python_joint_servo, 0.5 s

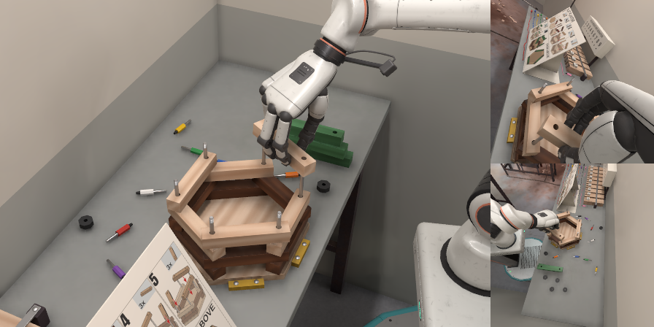R joints 29 -14 120 21 77 -111, 471 -59 197, 7 1 -100, 71 70 6, 24, tips 22 44 176, 34 89 177, 9 89 178, -15 61 80, -31 59 72. Torso joints 404. Base. Camera 424 879 969, 11 -75 -65, -99 -15 0
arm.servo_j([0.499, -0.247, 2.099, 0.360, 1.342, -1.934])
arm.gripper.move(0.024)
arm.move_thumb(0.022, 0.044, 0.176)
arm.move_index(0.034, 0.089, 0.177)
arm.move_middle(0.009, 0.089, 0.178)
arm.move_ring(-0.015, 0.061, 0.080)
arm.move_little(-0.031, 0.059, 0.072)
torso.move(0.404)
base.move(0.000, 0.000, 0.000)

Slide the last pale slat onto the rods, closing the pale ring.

arm.servo_j([0.505, -0.253, 2.140, 0.396, 1.301, -1.960])
arm.gripper.move(0.009)
arm.move_thumb(0.026, 0.080, 0.163)
arm.move_index(0.031, 0.071, 0.171)
arm.move_middle(0.008, 0.069, 0.169)
arm.move_ring(-0.015, 0.062, 0.079)
arm.move_little(-0.030, 0.059, 0.073)
